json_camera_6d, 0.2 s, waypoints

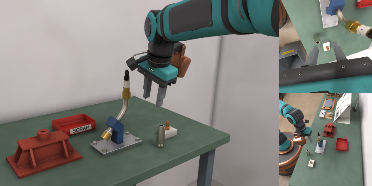R 40 15 853, -10 82 56, -67 -47 57, 43. Camera 1222, 3 -96 -29
{"arm": {"position": [0.040, 0.015, 0.853], "rotation": [-0.733, 0.323, -0.599, -0.673, -0.469, 0.572], "gripper": 0.043}}

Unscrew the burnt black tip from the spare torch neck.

{"arm": {"position": [0.024, -0.022, 0.847], "rotation": [-0.936, 0.101, -0.337, -0.342, -0.492, 0.801], "gripper": 0.043}}
